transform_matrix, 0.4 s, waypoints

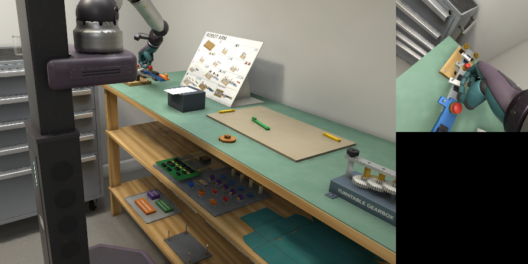R 475 537 937, 0 0 -100, -6 100 0, 0, tips 17 37 106, 20 50 106, 6 43 69, -10 41 61, -21 40 56. Base. Camera -323 -1073 1301, 54 77 -36, 83 -56 4
matrix: -0.998 -0.057 -0.001 0.475 -0.057 0.998 0.000 0.537 0.001 0.000 -1.000 0.937; gripper: 0.000; thumb: 0.017 0.037 0.106; index: 0.020 0.050 0.106; middle: 0.006 0.043 0.069; ring: -0.010 0.041 0.061; little: -0.021 0.040 0.056
base: 0.000 0.000 0.000

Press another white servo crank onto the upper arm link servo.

matrix: -0.998 -0.057 0.000 0.474 -0.057 0.998 -0.002 0.537 0.000 -0.002 -1.000 0.945; thumb: 0.017 0.039 0.105; index: 0.019 0.052 0.108; middle: 0.006 0.044 0.070; ring: -0.010 0.040 0.063; little: -0.021 0.039 0.056
